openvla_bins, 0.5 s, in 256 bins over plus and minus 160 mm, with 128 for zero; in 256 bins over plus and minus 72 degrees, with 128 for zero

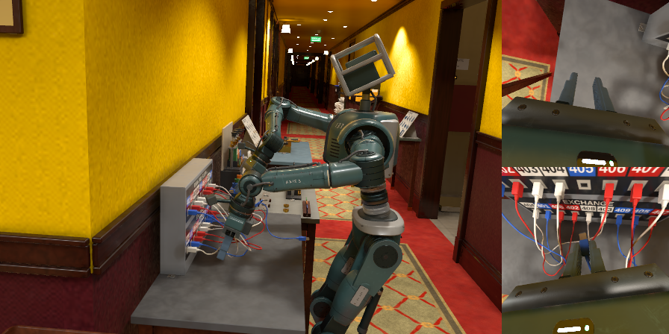R -45 80 1678, -59 80 4, -22 -21 95, 15. L -76 232 1268, -37 90 22, 9 -20 98, 29. Base. Camera 645, 4 -98 -20

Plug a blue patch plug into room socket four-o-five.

71 140 119 127 156 133 0 128 128 128 128 128 128 67 128 128 128
